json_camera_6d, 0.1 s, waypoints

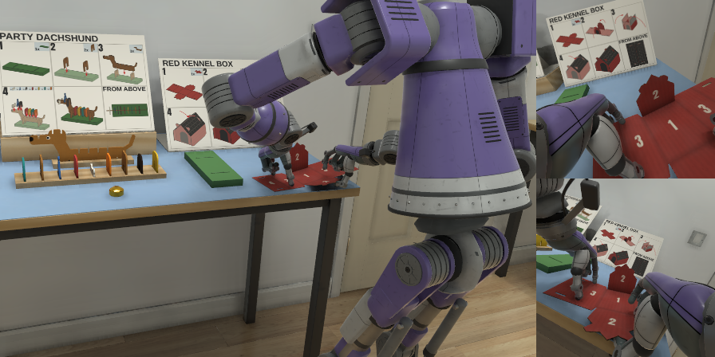R 173 -5 1641, -49 74 45, -40 -66 64, 36, tips 15 11 112, 15 82 114, 6 43 74, -10 40 66. L 37 -6 1656, 20 84 51, 55 33 -76, 50, tips 16 -2 124, 16 -90 125, 6 -44 73, -10 -41 65. Base. Camera 578, 9 -93 -34
{"right": {"position": [0.173, -0.005, 1.641], "rotation": [-0.773, -0.136, -0.620, -0.399, -0.656, 0.641], "gripper": 0.036, "thumb": [0.015, 0.011, 0.112], "index": [0.015, 0.082, 0.114], "middle": [0.006, 0.043, 0.074], "ring": [-0.010, 0.040, 0.066]}, "left": {"position": [0.037, -0.006, 1.656], "rotation": [0.806, -0.439, 0.396, 0.555, 0.330, -0.764], "gripper": 0.050, "thumb": [0.016, -0.002, 0.124], "index": [0.016, -0.090, 0.125], "middle": [0.006, -0.044, 0.073], "ring": [-0.010, -0.041, 0.065]}, "base": [0.000, 0.000, 0.000]}

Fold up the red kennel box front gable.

{"right": {"position": [0.150, -0.068, 1.664], "rotation": [-0.772, -0.136, -0.621, -0.401, -0.654, 0.642], "gripper": 0.037, "thumb": [0.015, 0.012, 0.113], "index": [0.015, 0.080, 0.113], "middle": [0.006, 0.043, 0.075], "ring": [-0.010, 0.040, 0.066]}, "left": {"position": [0.038, 0.001, 1.658], "rotation": [0.806, -0.434, 0.402, 0.558, 0.329, -0.762], "gripper": 0.047, "thumb": [0.015, -0.004, 0.124], "index": [0.015, -0.088, 0.125], "middle": [0.006, -0.044, 0.073], "ring": [-0.010, -0.041, 0.064]}, "base": [0.000, 0.001, 0.000]}
